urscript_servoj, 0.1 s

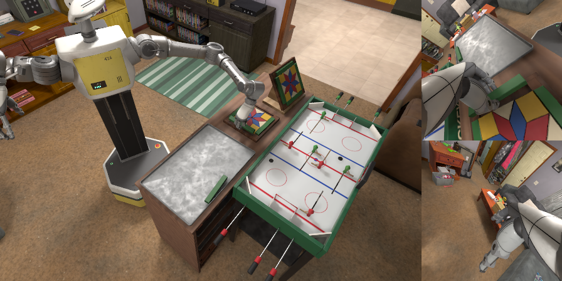R joints 90 115 -55 134 -85 89 -113, 376 -367 437, -1 0 -100, 91 -42 0, 104, tips 9 -10 133, 25 112 135, 7 113 135, -11 113 131. L joints 9 73 -9 88 98 -78 -66, 487 605 67, -7 17 -98, -39 90 18, 22, tips 15 -32 134, 26 -70 135, 7 -70 136, -11 -45 62. Torso joints 747. Base. Camera 1293 -21 1129, -56 30 -77, 46 89 0
servoj([1.5743, 2.0068, -0.9525, 2.3403, -1.4868, 1.5599, -1.9648]) # right
rq_move(0) # right
set_thumb([0.009, -0.010, 0.133]) # right
set_index([0.025, 0.112, 0.135]) # right
set_middle([0.007, 0.113, 0.135]) # right
set_ring([-0.011, 0.113, 0.131]) # right
servoj([0.1575, 1.2805, -0.1571, 1.5352, 1.7049, -1.3585, -1.1556]) # left
rq_move(202) # left
set_thumb([0.015, -0.032, 0.134]) # left
set_index([0.026, -0.070, 0.135]) # left
set_middle([0.007, -0.070, 0.136]) # left
set_ring([-0.011, -0.045, 0.062]) # left
set_torso([0.747])
set_base([0.000, 0.000, 0.0000])

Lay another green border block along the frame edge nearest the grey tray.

servoj([0.1655, 1.2659, -0.1699, 1.5088, 1.7040, -1.3732, -1.2166]) # left
rq_move(238) # left
set_thumb([0.016, -0.040, 0.132]) # left
set_index([0.025, -0.067, 0.134]) # left
set_middle([0.007, -0.065, 0.134]) # left
set_ring([-0.011, -0.045, 0.063]) # left
